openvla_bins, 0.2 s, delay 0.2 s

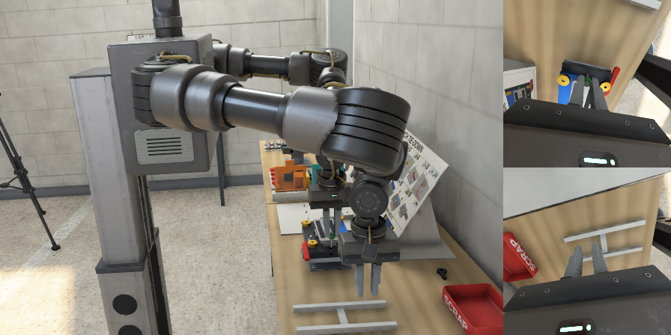R 234 247 920, 6 95 32, -100 6 1, 18. L 201 160 1134, 6 95 32, -100 6 1, 12. Base. Camera 637, -6 -95 -32

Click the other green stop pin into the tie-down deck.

128 128 128 128 128 128 42 127 130 129 128 130 121 0 128 128 128
